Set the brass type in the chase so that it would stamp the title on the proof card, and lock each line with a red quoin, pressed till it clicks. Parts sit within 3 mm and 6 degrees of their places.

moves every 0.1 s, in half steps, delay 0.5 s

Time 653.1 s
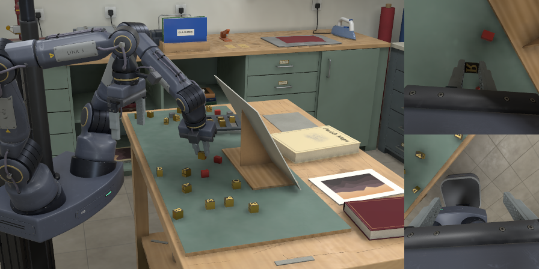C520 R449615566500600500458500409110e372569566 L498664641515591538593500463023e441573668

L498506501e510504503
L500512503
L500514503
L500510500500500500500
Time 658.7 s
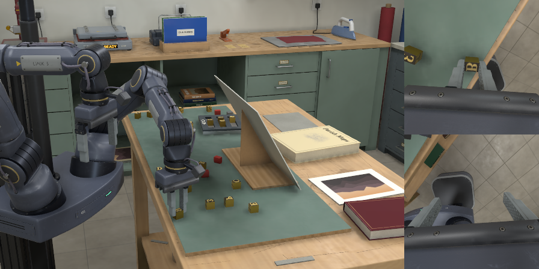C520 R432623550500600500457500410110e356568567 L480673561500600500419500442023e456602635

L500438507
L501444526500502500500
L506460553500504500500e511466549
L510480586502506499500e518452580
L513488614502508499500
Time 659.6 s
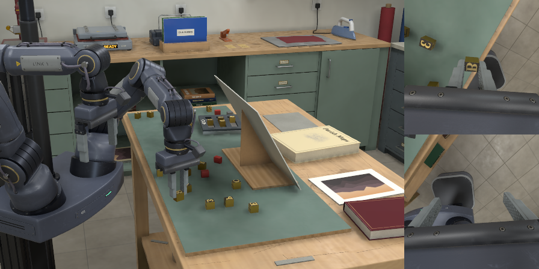C520 R432623550500600500457500410110e356568567 L481660566500600500418500443023e456596640

L499492639502510499500
L498494634502510499500
R498498501 L499496636502510499500
L499496636502512499500
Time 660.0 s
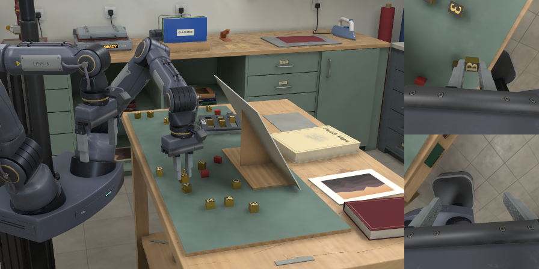C520 R432623551500600500457500410110e356568567 L484658591501600500414501448023e457584663

L499496636502512499500
L500496633502510499500
L504498635502510499500
L505498634502510499500
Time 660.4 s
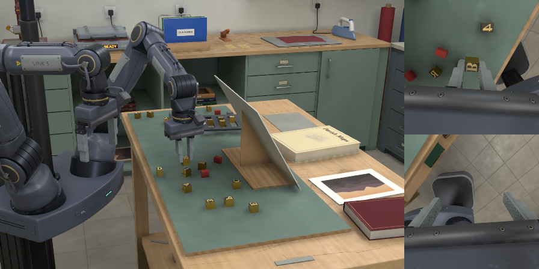C520 R432623551500600500457500410110e356568567 L484657619502600501411502455023e451575686

L511498635502510499500
L513500634502510499500
L519500632502510499500
L523502634503510498500
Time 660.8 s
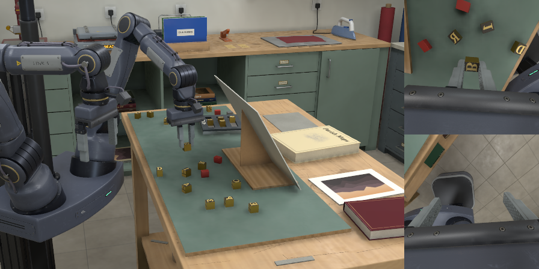C520 R432623551500600500457500410110e356568567 L485657647504600501408504462023e437570703

L529500632502510496500
L531502633500510497500
L537502631500510497500
L544504629503512498500
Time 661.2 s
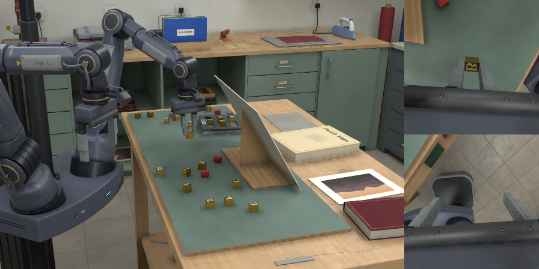C520 R432623551500600500457500410110e356568567 L488657674504600501405504469023e423569711

L548504625503512498500
L553504625502510499500
L556504620500510497500
L561504616502510496500
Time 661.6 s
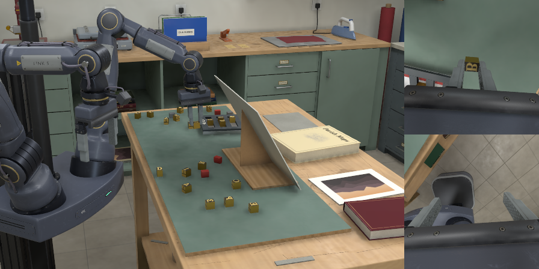C520 R432623551500600500457500410110e356568567 L494658701506600501403506475023e419568712

L556504598502510496500
L546502578500508497500
L528506549
L514510522
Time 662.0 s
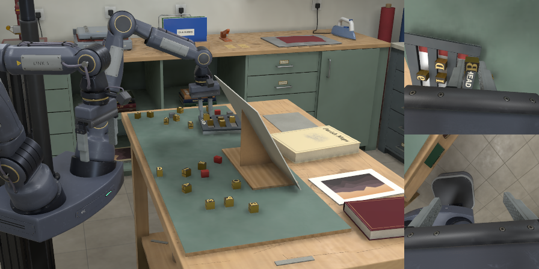C520 R432623551500600500457500410110e356568567 L504659727507600501402507483023e429570713

L504512505
L499510498
L498506497
hold
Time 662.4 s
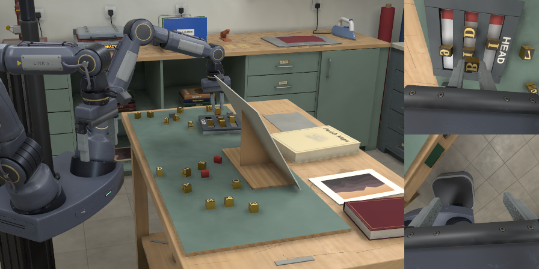C520 R432623551500600500457500410110e356568567 L516660748508600500401508490023e443577717

hold
hold
hold
hold
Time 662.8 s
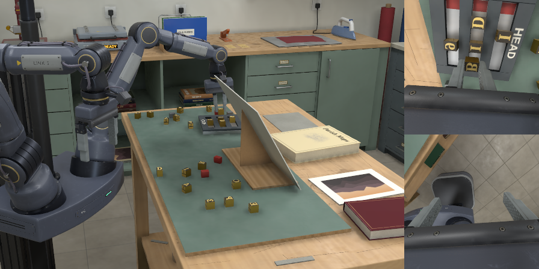C520 R432623551500600500457500410110e356568567 L518663751509600500401509490023e445579718

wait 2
L496506495
L495516494503500500500
L495518496
L496516498
L493510500
L492508499
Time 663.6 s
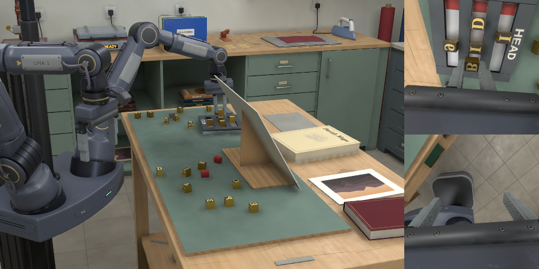C520 R432623551500600500457500410110e356568567 L518663750509600500401509490023e446579718

L494506499500500503500
L499506498499500508500
L499506496498500514500
L500506493499500513500
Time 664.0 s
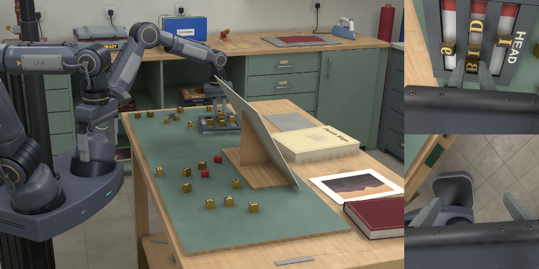C520 R432623551500600500457500410110e356568567 L517667750508600502401508490023e446580718

L500502493500500507500
hold
hold
hold
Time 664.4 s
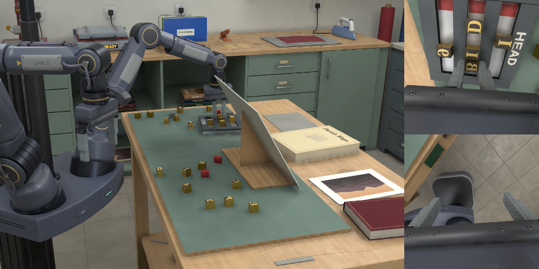C520 R432623551500600500457500410110e356568567 L517669750506600501401506490023e447581718

L497502500500500500510
L497502500500500500508
hold
hold
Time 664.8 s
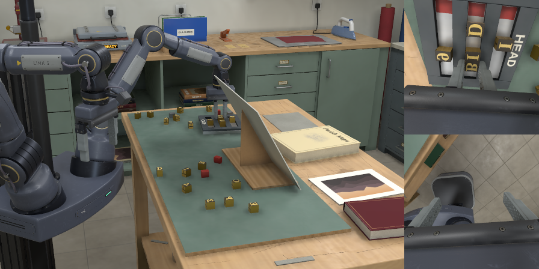C520 R432623551500600500457500410110e356568567 L517669749500600501400500490023e450582718

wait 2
L497490500
L499478498
L498466497499500498509
L495458494
L485462476500504500500
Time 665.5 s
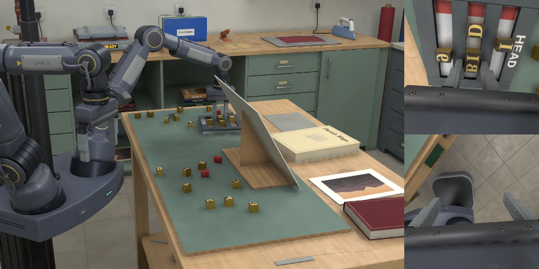C520 R432623551500600500457500410110e356568567 L517670749500600501400500490031e451583718

L471476449500508500500
L453486418500510500500
L441488397500512500500
L435490386500516500500
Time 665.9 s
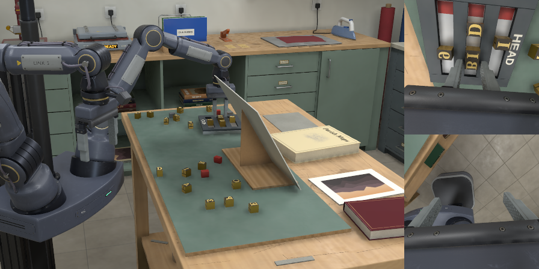C520 R432623551500600500457500410110e356568567 L517666748500600501400500490031e449582718

L435492382498516501500
L435492379498516501500
L440492378498516501500
L443494376500516500500
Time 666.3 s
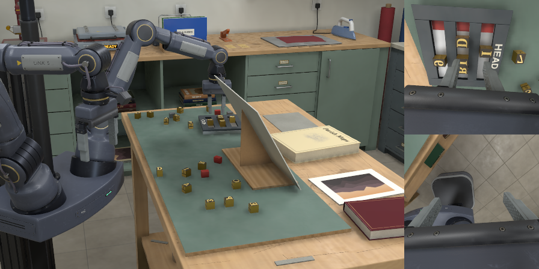C520 R432623551500600500457500410110e356568567 L512661739500600501400500494040e441576715

L449496374500514500500
L456498374498514501500
L465500372498516501500
L476500367498516501500
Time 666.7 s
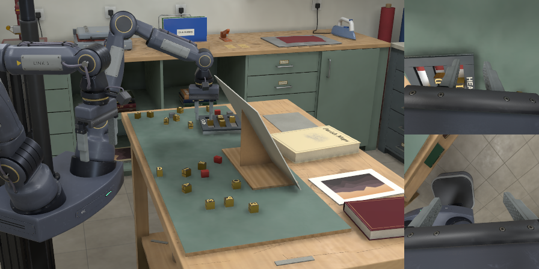C520 R432623551500600500457500410110e356568567 L499660715500600501400500505040e427570712

L489502365498516501500
L510506370498514501500
L530508370498516501500
L546508386498514501500e597526450
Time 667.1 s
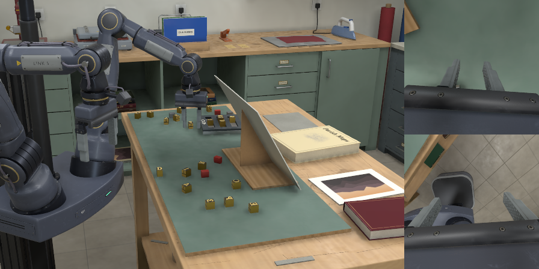C520 R432623551500600500457500410110e356568567 L488659690501600501401501516040e420568712

L556510403497512500500
L553516430497510500500
L534524461
L516534484499504498500
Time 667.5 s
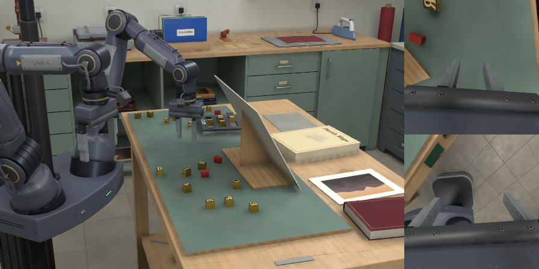C520 R432623551500600500457500410110e356568567 L485660662500600501404500527040e430569708

L506546498
L501544502
L500534503
L498516501
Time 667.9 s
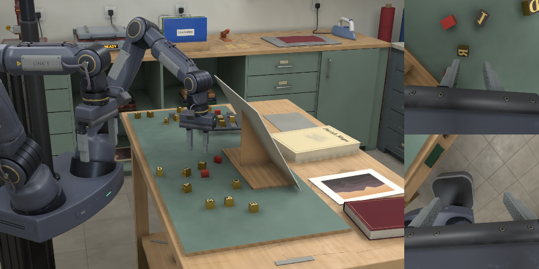C520 R432623551500600500457500410110e356568567 L495662642499600500407499536040e448575698

L498506501
hold
hold
hold
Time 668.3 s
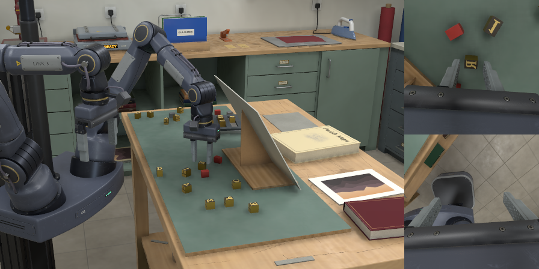C520 R432623551500600500457500410110e356568567 L497671640500600500407500537040e453578694

hold
hold
L500498503
hold
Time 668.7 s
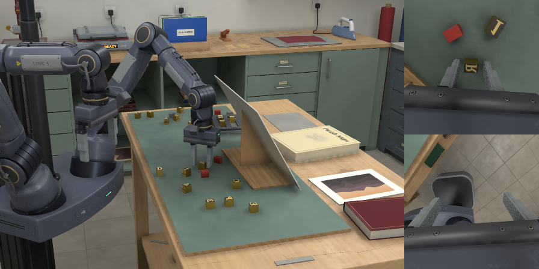C520 R432623551500600500457500410110e356568567 L497673640500600500407500537040e454578694

hold
L498500501
hold
hold
L499498498
L498498497500498500460
hold
hold
L498500501
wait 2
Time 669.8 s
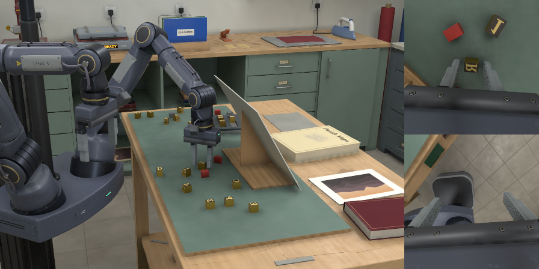C520 R432623551500600500457500410110e356568567 L498673640500600500407500537040e454578694

L498498501
L498486501
L498470501
L498448501
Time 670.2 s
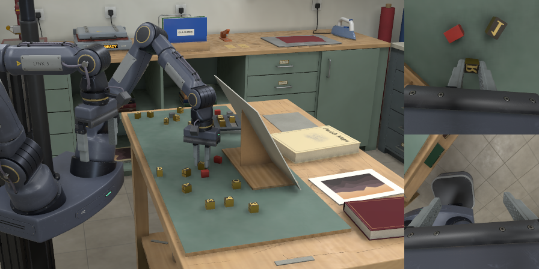C520 R432623551500600500457500410110e356568567 L497673639500600500407500537023e454578694

L496438505500496500500
L489444523500478500500
L483462544501456502500
L474476573500428503500
L466484593500408503500
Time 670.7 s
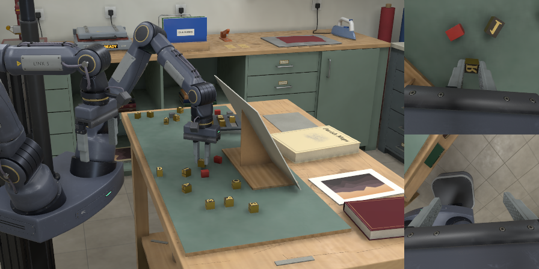C520 R432623551500600500457500410110e356568567 L497669640500600500407500537023e453577694

L464488607500396503500
L466490611500392503500
L473492613500390503500
L482494612500392503500
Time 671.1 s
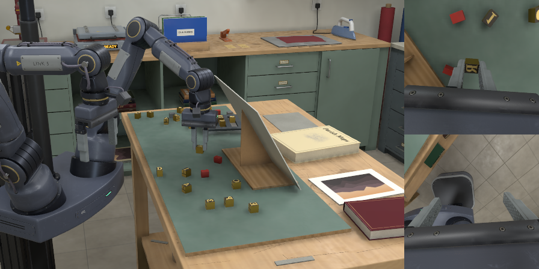C520 R432623551500600500457500410110e356568567 L495660646500600500401499516023e446574698

L493496613500392503500
L503498614497392502500
L515500613498390501500
L527500609498392501500
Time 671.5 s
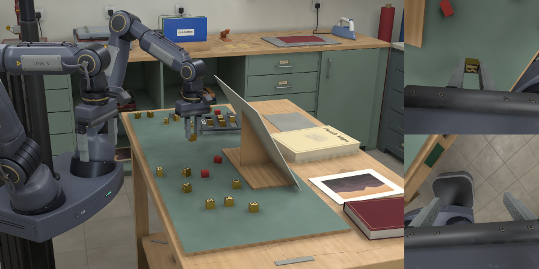C520 R432623551500600500457500410110e356568567 L489658668499600498417498444023e431570708

L538502608499390498500
L546504605499392498500
L555504603499390498500
L560504597499392498500
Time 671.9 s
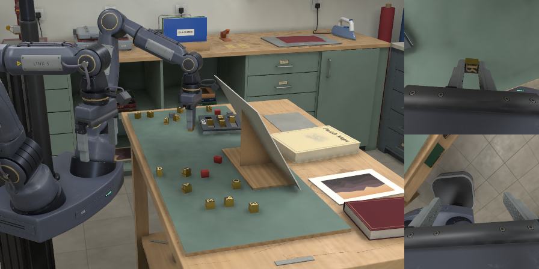C520 R432623551500600500457500410110e356568567 L489657691499600495480495402023e420568712

L567504597500390497500
L567506590500394497500
L563504578499406496500
L556504563502422496500
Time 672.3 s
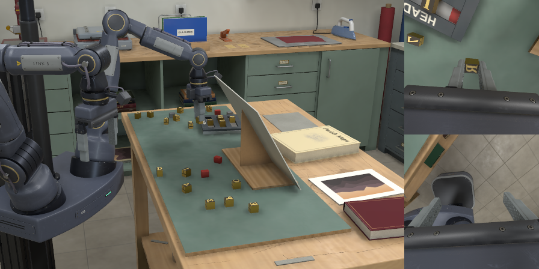C520 R432623551500600500457500410110e356568567 L497658713503600495555494417023e422569712

L535506539502450496500
L514510517502476499500
L504512505
L500512500
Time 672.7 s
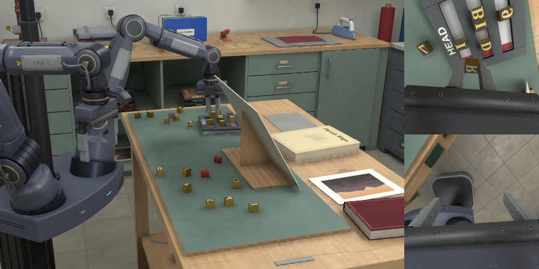C520 R432623551500600500457500410110e356568567 L511659732507600498597493478023e436572711

L499508498499500498500
hold
hold
hold
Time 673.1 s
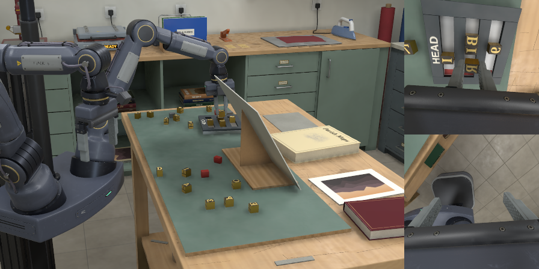C520 R432623551500600500457500410110e356568567 L518661739508600501599492510023e444576711

L497496500
hold
L496496498
hold
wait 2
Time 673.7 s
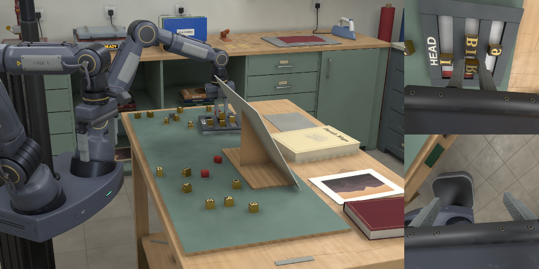C520 R432623551500600500457500410110e356568567 L518663739509600501599491510023e445577711

L498508501
L498516501
L497520500
L497516500
L494512499
L493508500
